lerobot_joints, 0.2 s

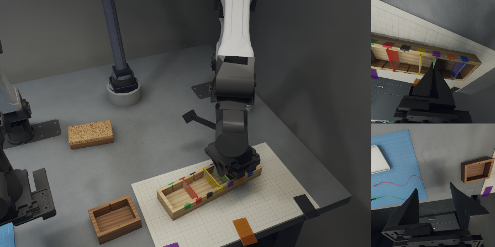R joints 0 25 75 80 87 -3, 397 -293 114, -1 5 -100, -5 100 5, 75. L joints 28 27 89 55 96 36, 397 113 31, 17 3 -99, -15 99 0, 1. Camera 871 -176 656, -69 29 -66, 39 92 0
{"right_j1.pos": 0.1, "right_j2.pos": 24.9, "right_j3.pos": 75.1, "right_j4.pos": 80.4, "right_j5.pos": 87.2, "right_j6.pos": -2.7, "right_grip.pos": 100, "left_j1.pos": 27.8, "left_j2.pos": 27.4, "left_j3.pos": 89.4, "left_j4.pos": 55.4, "left_j5.pos": 96.0, "left_j6.pos": 36.3, "left_grip.pos": 1}

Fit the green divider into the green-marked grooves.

{"right_j1.pos": 0.1, "right_j2.pos": 24.9, "right_j3.pos": 75.1, "right_j4.pos": 80.4, "right_j5.pos": 87.2, "right_j6.pos": -2.7, "right_grip.pos": 100, "left_j1.pos": 27.8, "left_j2.pos": 25.5, "left_j3.pos": 89.4, "left_j4.pos": 56.1, "left_j5.pos": 96.0, "left_j6.pos": 36.3, "left_grip.pos": 0}
